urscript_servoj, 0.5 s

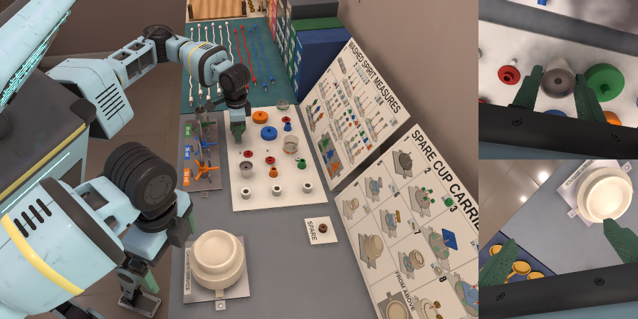R joints 141 14 -91 85 -69 96 -108, 497 -22 237, 0 0 -100, 0 100 0, 110. L joints -51 84 75 113 87 -86 47, 368 520 37, 0 0 -100, -49 87 0, 41. Torso joints 376. Base. Camera 737 -219 755, -31 63 -71, 91 41 -4
servoj([2.4605, 0.2432, -1.5815, 1.4841, -1.2102, 1.6805, -1.8822]) # right
rq_move(0) # right
servoj([-0.8913, 1.4745, 1.3105, 1.9752, 1.5214, -1.4962, 0.8213]) # left
rq_move(161) # left
set_torso([0.376])
set_base([0.000, 0.000, 0.0000])

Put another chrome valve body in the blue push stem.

servoj([2.4606, 0.2438, -1.5814, 1.4851, -1.2102, 1.6803, -1.8819]) # right
servoj([-0.8327, 1.4603, 1.3558, 1.9992, 1.5546, -1.5949, 0.8296]) # left
rq_move(180) # left
